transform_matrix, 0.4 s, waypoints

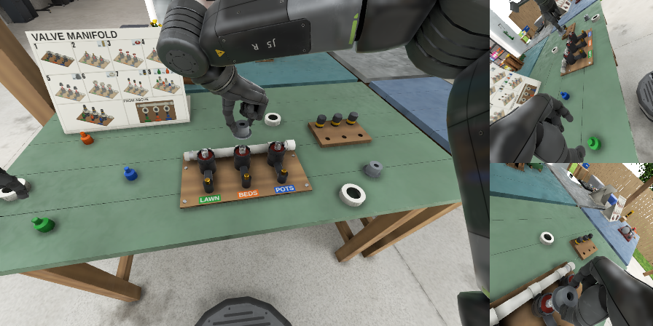R 511 -41 158, 0 0 -100, 51 -86 0, 17, tips 14 24 124, 15 66 125, 7 45 62, -10 43 56, -22 42 51. L 360 420 122, 0 0 -100, -54 84 0, 28, tips 15 -17 124, 15 -77 125, 6 -43 74, -10 -40 66, -22 -40 59. Base. Head -6 41. Camera 140 -5 440, 66 -8 -75, -10 -100 2
right matrix: 0.859 0.513 -0.001 0.511 0.513 -0.859 -0.001 -0.041 -0.002 0.000 -1.000 0.158; gripper: 0.017; thumb: 0.014 0.024 0.124; index: 0.015 0.066 0.125; middle: 0.007 0.045 0.062; ring: -0.010 0.043 0.056; little: -0.022 0.042 0.051
left matrix: -0.843 -0.538 0.000 0.360 -0.538 0.843 0.004 0.420 -0.002 0.003 -1.000 0.122; gripper: 0.028; thumb: 0.015 -0.017 0.124; index: 0.015 -0.077 0.125; middle: 0.006 -0.043 0.074; ring: -0.010 -0.040 0.066; little: -0.022 -0.040 0.059
base: 0.000 0.000 0.000
head: -0.100 0.720

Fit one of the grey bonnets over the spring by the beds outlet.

right matrix: 0.855 0.518 0.002 0.510 0.518 -0.855 -0.006 -0.041 -0.001 0.006 -1.000 0.123; gripper: 0.002; thumb: 0.016 0.042 0.119; index: 0.018 0.050 0.120; little: -0.021 0.042 0.051
left matrix: -0.839 -0.544 -0.001 0.360 -0.544 0.839 0.000 0.420 0.001 0.001 -1.000 0.122; gripper: 0.027; thumb: 0.015 -0.018 0.124
head: -0.100 0.712
